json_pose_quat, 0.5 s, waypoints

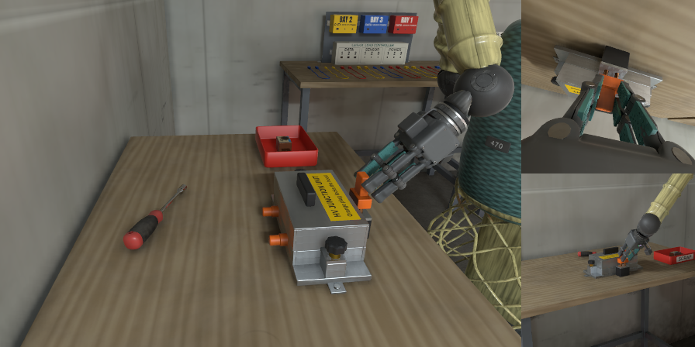R 669 78 103, 67 -22 -71, 32 95 1, 27. Base. Camera 1116 522 409, -40 -80 -44, -90 44 2
{"arm": {"position": [0.669, 0.078, 0.103], "rotation": [0.378, 0.152, 0.912, -0.058], "gripper": 0.027}, "base": [0.000, 0.000, 0.000]}

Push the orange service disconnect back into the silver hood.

{"arm": {"position": [0.669, 0.078, 0.076], "rotation": [0.375, 0.153, 0.912, -0.059], "gripper": 0.016}}
